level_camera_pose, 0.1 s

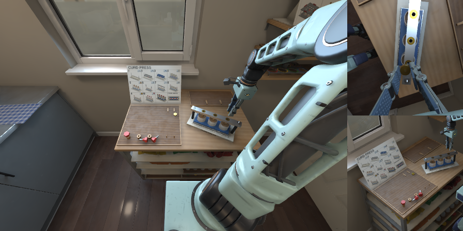R 320 469 440, -1 100 1, 11 0 99, 25. Base. Camera 1562, 0 76 65, 100 0 0
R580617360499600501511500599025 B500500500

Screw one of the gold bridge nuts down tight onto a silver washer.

R591619356500600500494500600017
